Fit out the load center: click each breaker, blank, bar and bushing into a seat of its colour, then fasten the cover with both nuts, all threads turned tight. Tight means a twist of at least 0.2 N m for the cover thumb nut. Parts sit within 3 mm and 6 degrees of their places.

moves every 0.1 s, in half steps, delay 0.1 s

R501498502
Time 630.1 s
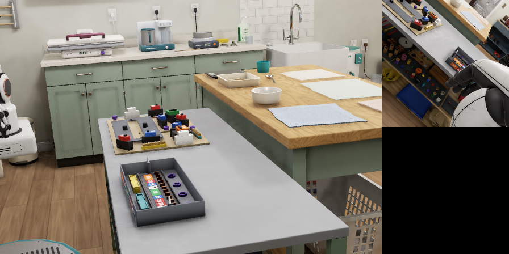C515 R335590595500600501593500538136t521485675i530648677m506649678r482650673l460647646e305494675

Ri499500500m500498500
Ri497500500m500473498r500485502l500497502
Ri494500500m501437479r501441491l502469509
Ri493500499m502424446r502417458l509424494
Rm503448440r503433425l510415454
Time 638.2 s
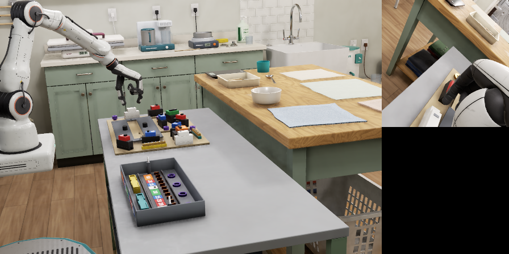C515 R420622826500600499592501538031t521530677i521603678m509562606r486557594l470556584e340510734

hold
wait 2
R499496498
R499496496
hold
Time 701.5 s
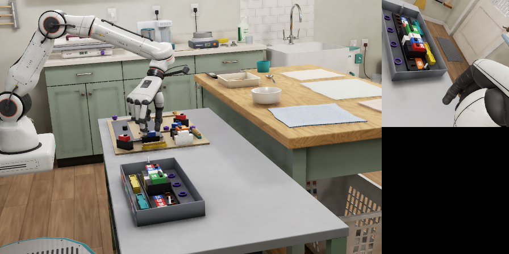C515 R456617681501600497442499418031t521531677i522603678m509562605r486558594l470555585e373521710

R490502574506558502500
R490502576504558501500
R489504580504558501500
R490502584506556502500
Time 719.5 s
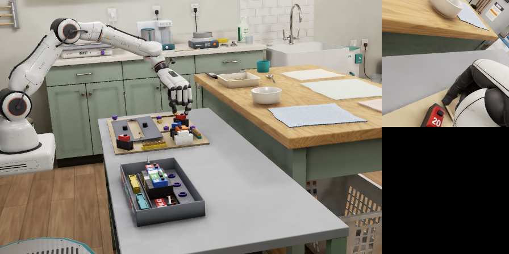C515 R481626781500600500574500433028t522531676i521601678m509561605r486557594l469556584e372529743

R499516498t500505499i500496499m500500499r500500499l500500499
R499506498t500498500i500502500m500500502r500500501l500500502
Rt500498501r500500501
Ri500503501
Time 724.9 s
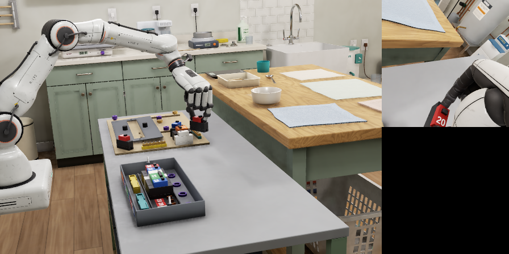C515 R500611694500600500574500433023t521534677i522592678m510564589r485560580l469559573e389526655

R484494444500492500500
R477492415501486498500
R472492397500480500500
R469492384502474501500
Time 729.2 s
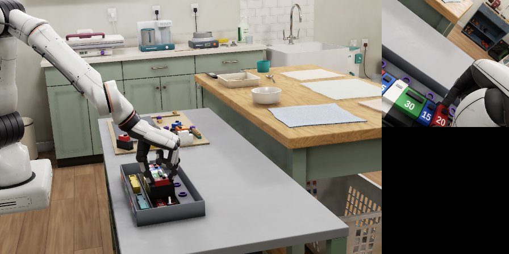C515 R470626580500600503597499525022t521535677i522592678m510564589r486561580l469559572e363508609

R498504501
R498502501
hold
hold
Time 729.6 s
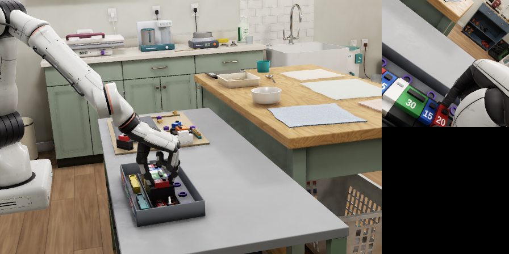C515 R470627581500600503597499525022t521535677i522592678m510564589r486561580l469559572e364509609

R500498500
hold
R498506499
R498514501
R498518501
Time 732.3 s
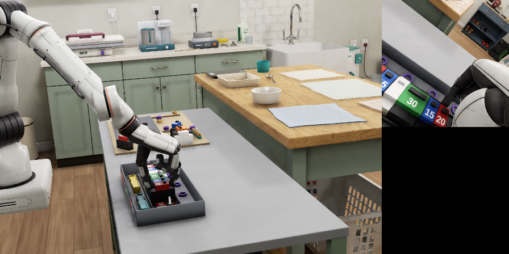C515 R470629581500600503597499525028t521531677i521598679m510564590r486561580l469559573e365509609

Rm499498510r500496506l501498508
Ri500499500m499500507r500497506
Ri500499499m500500503r500498505l501499506
Rm500501503r500500503
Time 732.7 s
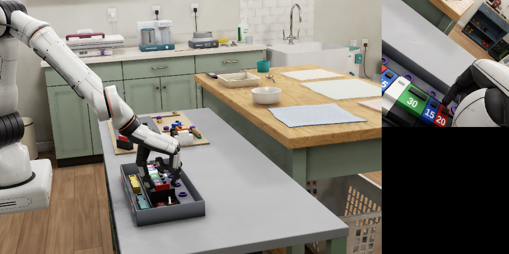C515 R470629581500600503597499525028t522532677i522602679m509561601r486557587l469556580e365509609

Rr500500503
hold
R500494500t500498499i500502500m500500501r500501502
R497474503
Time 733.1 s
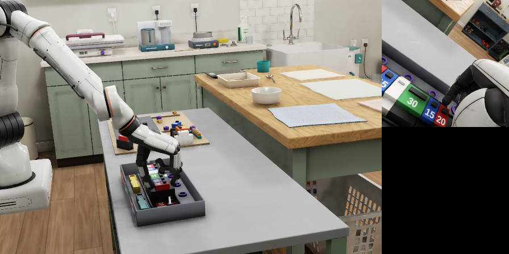C515 R470629581500600503597499525028t522532677i522601678m509562605r486557593l469556584e365509609

R494450513t500498500
R484442543500506500500
R473452576500512500500
R464472602500516500500
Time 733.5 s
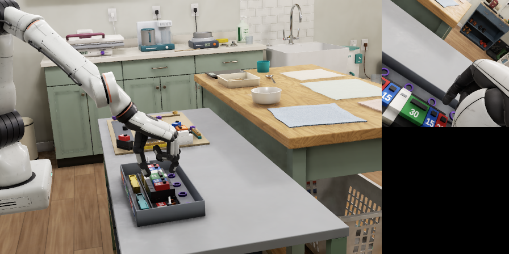C515 R468620587501600503598499521031t521530677i522603678m509562605r486557593l469556584e358507613

R461490614499520502500
R465498598499518502500
R473498578500516500500
R478498565500514500500
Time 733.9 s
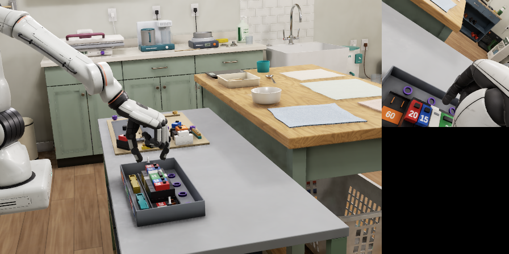C515 R460617608501600502600499508031t522530677i522603678m509562605r486557593l469556584e341505623

R479500563502514501500
R479500561502514501500
R480498557502512501500
R480498557501512502500
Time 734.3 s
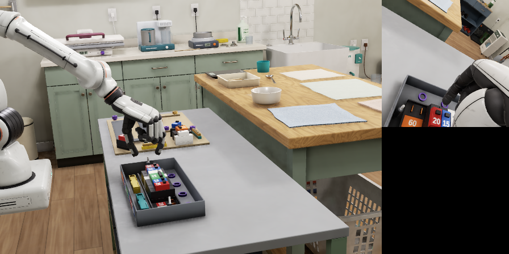C515 R455618621501600502600499497031t522530677i522603678m509562605r486557593l469556584e332505624

R481498555501514502500
R480500557500514500500
R479500563500516500500
R478500565502516501500
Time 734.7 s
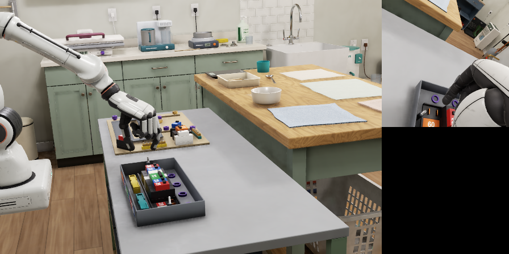C515 R451617634501600501599499487031t522530677i522603678m509562605r486557593l469556584e327506621

R480500565501516502500
R475502576501520502500
R469502591499524502500
R466502603499524502500
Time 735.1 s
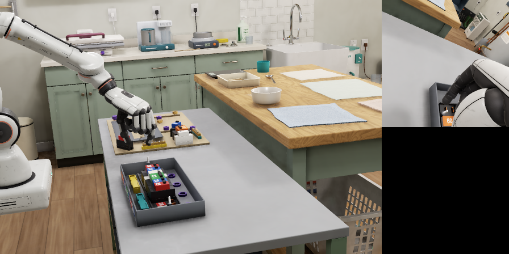C515 R446617649501600501596499472031t522530677i522603678m509562605r486557593l469556584e327506617

R463502612501526502500
R459504619503528503500
R456504623501528504500
R456504623501526504500
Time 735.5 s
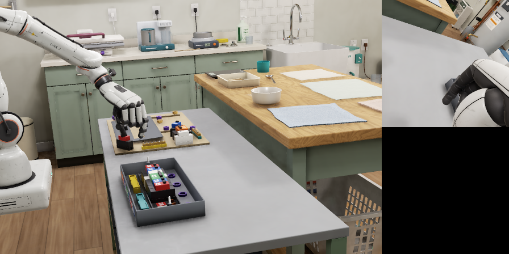C515 R437617674503600500588498453031t522530677i522603678m509562605r486557593l469556584e338505620

R460504618503522505500
R462506608502518507500
R467506592502514507500
R474510572503510505500
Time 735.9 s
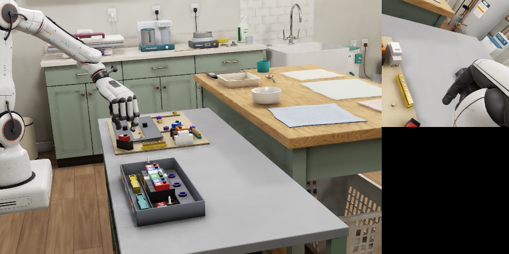C515 R429618698502600499579498439031t522530677i522603678m509562605r486557593l469556584e350506635

R483516549503508505500
R488520530
R494512513
hold
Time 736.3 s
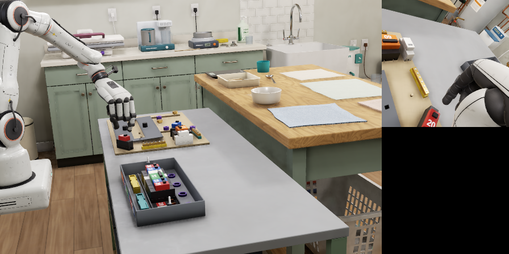C515 R425621708500600499576499435031t522530677i522603678m509562605r486557593l469556584e354509646

hold
R499500498502500501500
hold
hold
hold
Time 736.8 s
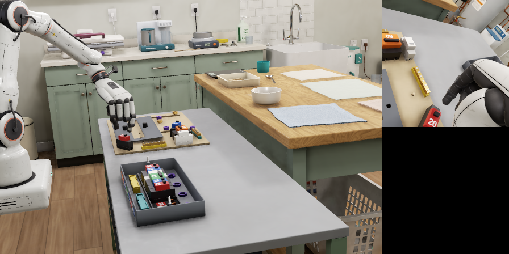C515 R425621708500600500576500435031t522530677i522603678m509562605r486557593l469556584e354509646

hold
R501498496
R502498494
hold
R501498498
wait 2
R500510500500502500500
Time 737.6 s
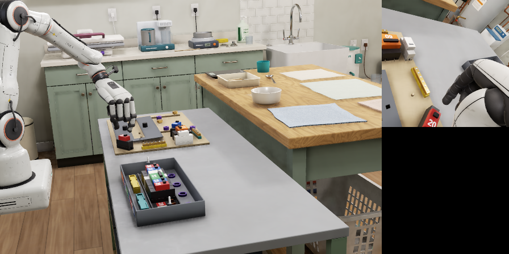C515 R425621708500600500576500435031t522530677i522603678m509562605r486557593l469556584e354509645

R500524500500504500500t500502500
R500532500
R500532500t500506499i500495499m500500498r500500499l501500499
R501526498t500502500i500498500m499500500r500500501l501500500
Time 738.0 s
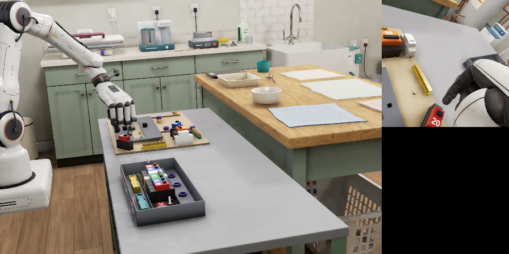C515 R426626708500600500575500434030t522531677i522603678m509562605r486557593l469556584e355510648

R501520498t500504500i500497500m500500499r500499500
R499510498t499498501i499502501m500500501r500500501l500500501
R499502498t500501500i500499500
Rt500498500i499500500
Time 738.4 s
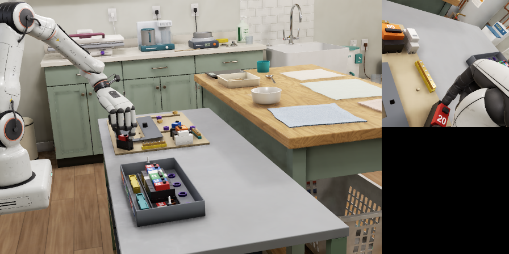C515 R426630709500600500575500434025t522535677i522600678m509562604r486557594l470556584e357510650

Rt500502500
Rt500505500i500496500
Ri500496500
Rt500501500
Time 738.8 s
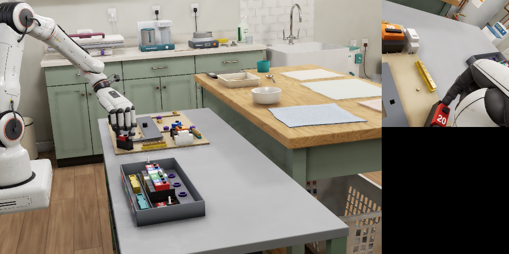C515 R426630708500600500575500434024t521535677i522600678m509561605r486557594l470556585e356510650

Ri500495500
hold
Ri500495500
Rt500506499i500496499r500500499l500500499
Rt501512497i501491497m500500496r500500496l500500496
Rt501517496i502485496l501501496
Rm500500495r500500496l501501496
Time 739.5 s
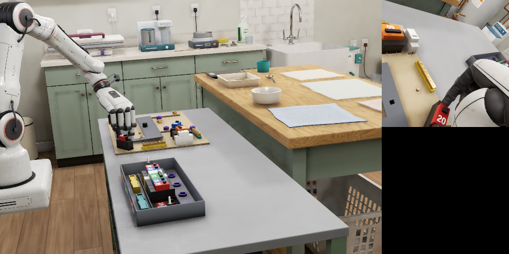C515 R426630708500600500575500434021t522536677i522596678m509562605r486557593l470556584e356510650

Rm500500495r500500496l501501496
Rr500500496
Rm500500496r500501496l500501497
Rm500500496r500501496l500501497
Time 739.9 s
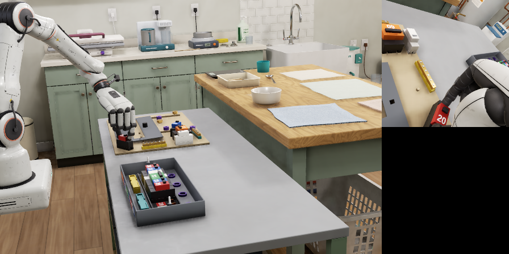C515 R426630708500600500575500434020t522538676i522596678m509562597r486557587l470557578e356510650

hold
R502482494m500500496r499501496l500501497
R503460488
R511444468500496500500m500501497r499501497l500501498
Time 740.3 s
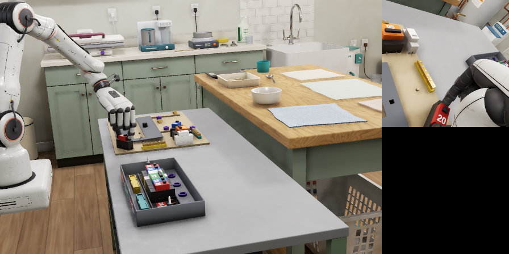C515 R426629708500600500575500434020t522538676i522596678m509562593r486558583l469558574e356510649

R519444439500490500500m500502498r500502498
R529452410500484500500
R534464391501482498500
R536474383501480498500
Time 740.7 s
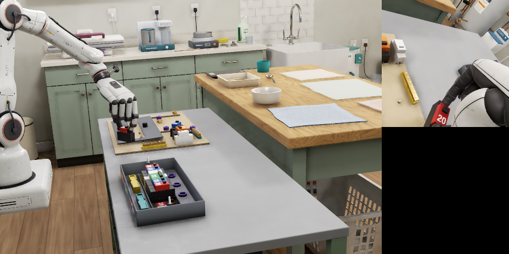C515 R430618696500600500580500440020t522538676i522596678m509564589r486560580l469559572e350506636

R536476381499478498500
R538476382499476498500
R538476382499476498500
R536476383499476498500
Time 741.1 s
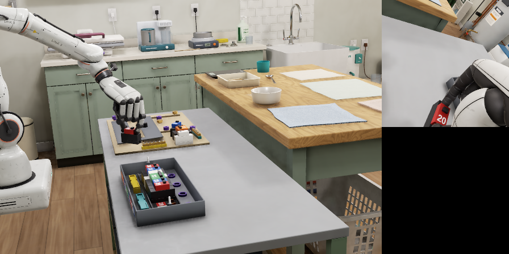C515 R438613671499600501589501455021t521538676i522596678m509564589r486560580l469559572e337505619

R535476385499476498500
R535480393499478498500
R534484399497478495500
R530488405497478495500
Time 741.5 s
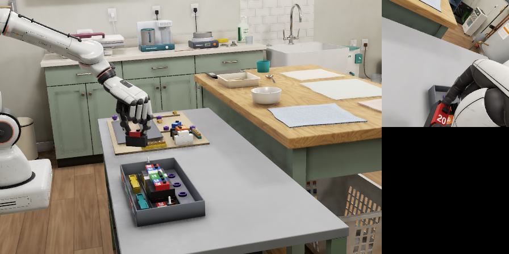C515 R446609648499600502596502472021t521538676i522596678m509564589r486560580l469559572e324507616

R526492414499482498500
R526496420499484498500
R524496426499484498500
R524496426499486498500
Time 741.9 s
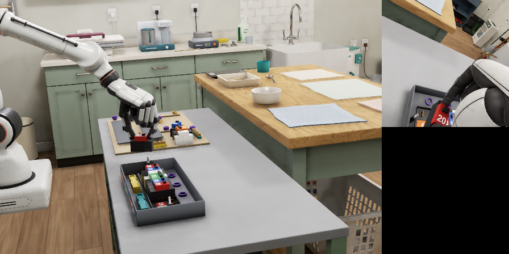C515 R452608629499600502599501487021t521538676i522596678m509564589r486560580l469559572e323507622

R525496422499486498500
R525500422499484498500
R526500418498482499500
R528500412498482499500
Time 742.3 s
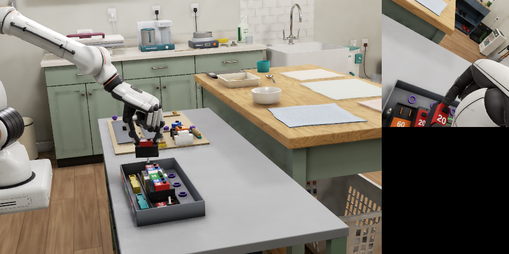C515 R458607613500600502600500499021t521538676i522596678m509564589r486560580l469559572e331505625

R531500403499482498500
R532500397499482498500
R535500387498482499500
R533514393498484499500
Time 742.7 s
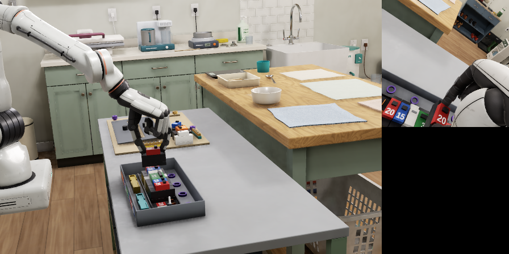C515 R465607593500600502599499513021t521538676i522596678m509564589r486560580l469559572e345505621

R530530406500486500500
R518548441500490500500
R508560471
R502556494
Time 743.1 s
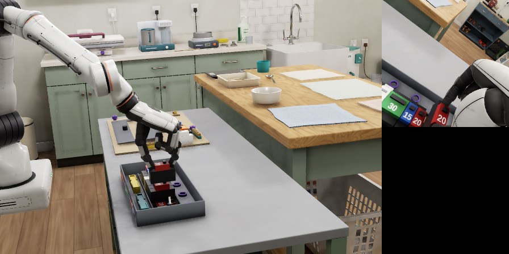C515 R471613573499600503597500524021t521538676i522596678m509564589r486560580l469559572e361508609

R498542501
R497522503
hold
hold
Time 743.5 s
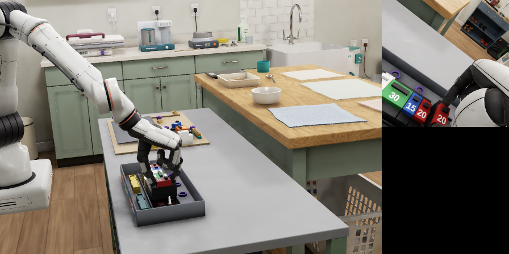C515 R472623572500600502597500524021t521538676i522596678m509564589r486560580l469559572e365509607

R498498501
hold
hold
R497498503
hold
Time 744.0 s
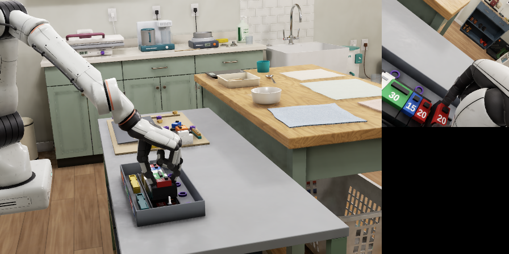C515 R472623572500600502597500524021t521538676i522596678m509564589r486560580l469559572e365509607

hold
hold
R498504508
R496508514502500499500
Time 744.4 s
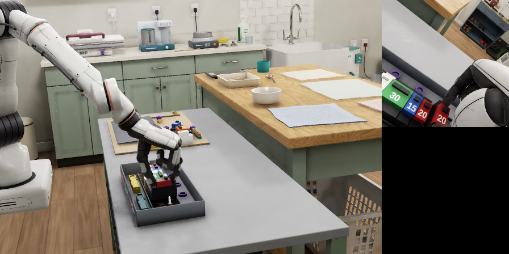C515 R471623573500600502597500524021t521538676i522596678m509564589r486560580l469559572e365509607

R497510510
R497510503t502515497r499501499
R498508501
R500506500
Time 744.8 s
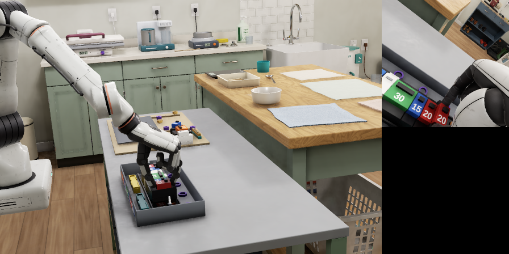C515 R471626574500600503597499524020t522538677i522596678m509564589r486560579l469559572e365509607

R500506500
R498506501
R498504501
hold
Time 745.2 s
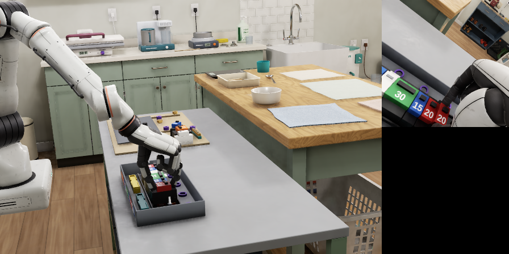C515 R471628574500600503597499524020t522538677i522596678m509564589r485561579l469559572e366510606

hold
hold
R498504501
R498512501
R500518500
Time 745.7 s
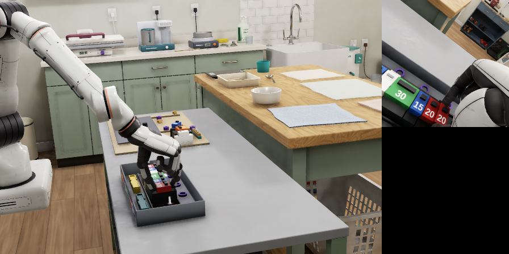C515 R471629574500600503597499524020t522538677i522596678m509564589r485561579l469559572e366510606

R500520500
R498526501
R498530501
hold
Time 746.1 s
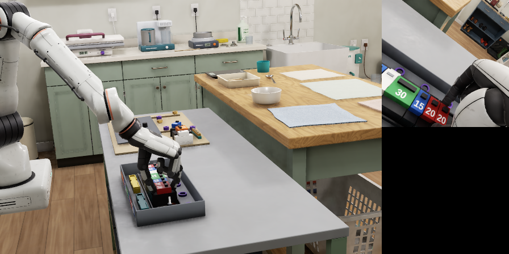C515 R471629574500600503597499524020t522538677i522596678m509564589r485561579l469559572e367510606

hold
R498518501
R498506501
R498500501
R498494501
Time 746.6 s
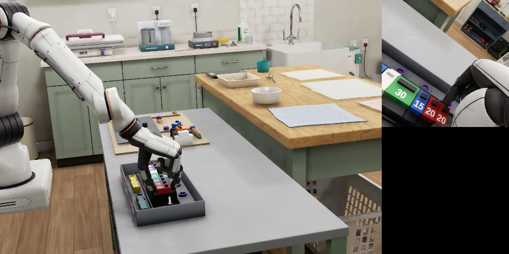C515 R471629574500600503597500524020t522538677i522596678m509564589r485561579l469559572e367510606

hold
R499494502
hold
hold
R498496501
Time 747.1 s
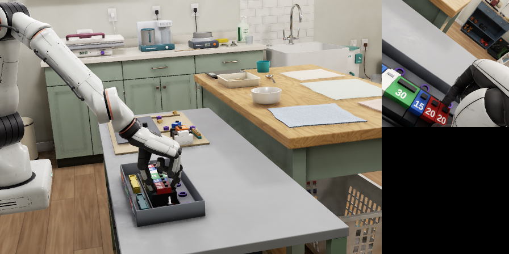C515 R471629574500600503597499524020t522538677i522596678m509564589r485561579l469559572e367510606

R498500501t500511497i501489497
Rt500504499i500496499
Rt500499500i500501500
Rt500498500
R500500500t501498500i501501500
Rt500498500i500502500
Rt500497500i500503500
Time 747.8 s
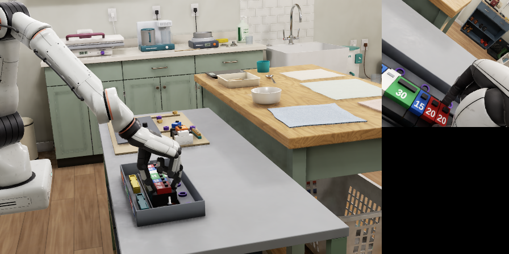C515 R471629574500600503597499524024t522536677i522598678m509564589r485561579l469559572e367510606

Rt500497500i500502500
Rt500497500
Rt500499500i500499500
Rr501500500l499500500
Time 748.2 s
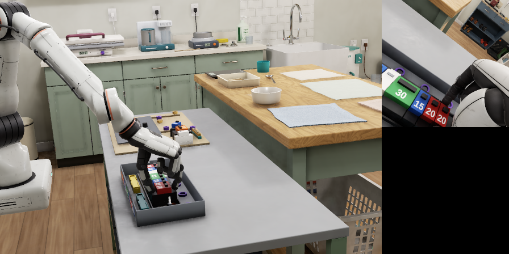C515 R471629574501600503597499524028t522533677i522600678m509564589r486561579l468559572e367510606

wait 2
R499474504t500497500i500503500m500499506r500497504l501498505
R499450512m500499508r499497509l501499505
R502442540m500500508r499498506l501499504
R506452570m500500508r500499504l502497505
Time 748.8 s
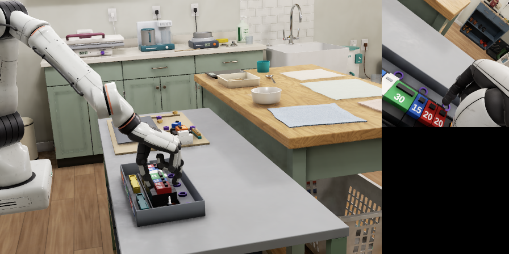C515 R471624575501600503597498524031t522531677i522602678m509563595r486558584l468558576e364509608

R508470600m500499507r500500503l502497505
R509488619m500500503r500500503
R511500627500498500500m500500503r500500503l501500503
R512498623r500500503
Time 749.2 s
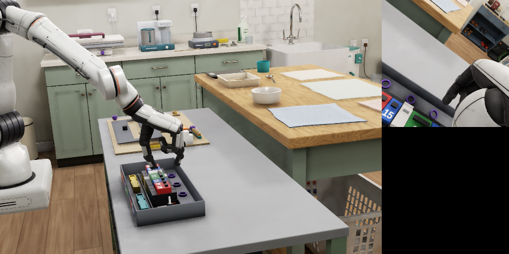C515 R473618595500600503597499524031t522530676i522603678m509562603r486557589l470555582e358506616

R510498625r500500503l500500502
R510498625
R510500623500498500500
R511500627r500500501l500501500
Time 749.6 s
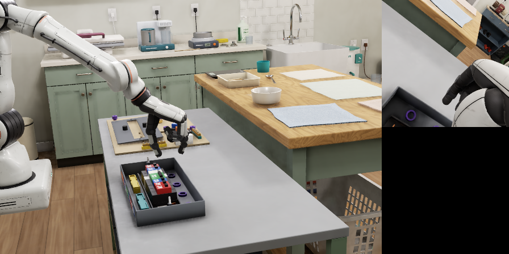C515 R475618622500600502597499524032t522530676i522603678m509562605r486557593l470555584e354506621

R511498627
R510498623
R512500625
R512500625
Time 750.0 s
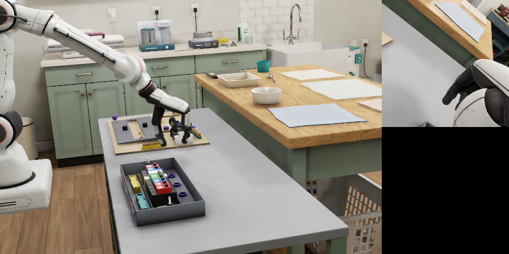C515 R478618649500600501597500525032t522530676i522603678m509562605r486557594l469556584e357506624

R511500627501500498500
R508498622
R508500622502498501500
R509500620
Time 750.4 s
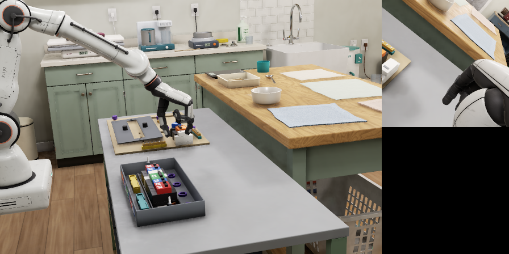C515 R480618676500600500597500525032t522530676i522603678m509562605r486557594l469556584e363508631

R510500617
R508500608
R508502591
R505504572
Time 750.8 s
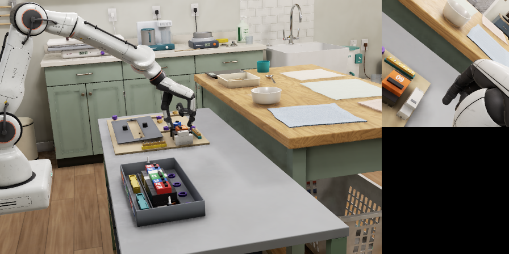C515 R482619702499600500597501526032t522530676i522603678m509562605r486557594l469556584e371512640

R503510549
R502516532501500498500
R500510515
hold
